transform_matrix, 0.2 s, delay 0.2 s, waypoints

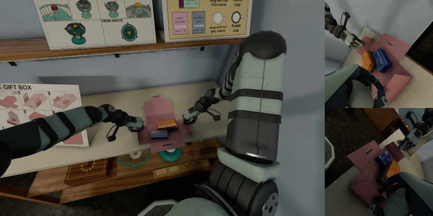R 367 -382 813, -2 -4 -100, 46 89 -5, 0, tips 15 32 90, 17 43 90, 5 38 52, -9 36 47. L 470 -134 825, 13 -3 -99, 32 95 1, 0, tips 14 -33 90, 16 -43 91, 6 -37 54, -8 -36 48. Base. Head -34 46. Camera 119 -46 1345, 58 -39 -72, -56 -83 0
right matrix: -0.887 0.461 -0.017 0.367 0.461 0.886 -0.042 -0.382 -0.004 -0.045 -0.999 0.813; gripper: 0.000; thumb: 0.015 0.032 0.090; index: 0.017 0.043 0.090; middle: 0.005 0.038 0.052; ring: -0.009 0.036 0.047
left matrix: -0.939 0.319 0.127 0.470 0.317 0.948 -0.033 -0.134 -0.131 0.009 -0.991 0.825; gripper: 0.000; thumb: 0.014 -0.033 0.090; index: 0.016 -0.043 0.091; middle: 0.006 -0.037 0.054; ring: -0.008 -0.036 0.048
base: 0.000 0.000 0.000
head: -0.592 0.799

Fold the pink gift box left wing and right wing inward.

right matrix: -0.887 0.462 -0.018 0.367 0.462 0.886 -0.043 -0.382 -0.003 -0.046 -0.999 0.811; thumb: 0.015 0.040 0.086; index: 0.018 0.035 0.085
left matrix: -0.940 0.316 0.127 0.472 0.315 0.949 -0.028 -0.134 -0.129 0.014 -0.992 0.821; thumb: 0.016 -0.043 0.084; index: 0.018 -0.036 0.087; middle: 0.005 -0.038 0.054
head: -0.586 0.799
